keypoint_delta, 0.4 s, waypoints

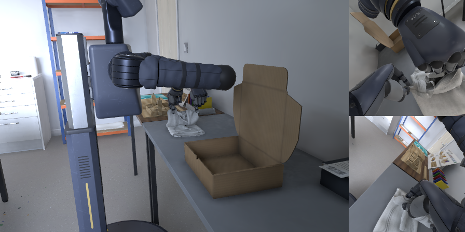R -20 323 1339, 0 100 0, -24 0 97, 0, tips 14 41 123, 17 56 124, 7 45 62, -10 43 56, -22 42 51. L 101 325 1362, 0 100 0, -24 0 97, 0, tips 9 -42 122, 17 -55 124, 7 -45 63, -10 -43 56, -22 -42 51. Base. Camera 433, -1 25 97, 100 4 0

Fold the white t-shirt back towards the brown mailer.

R504516485499501499499501499t505530484i506470483m500500500r500500500l500500500 L503517484501499501501499501t509479491i503518491m500500500r500500500l500500501 B500500500
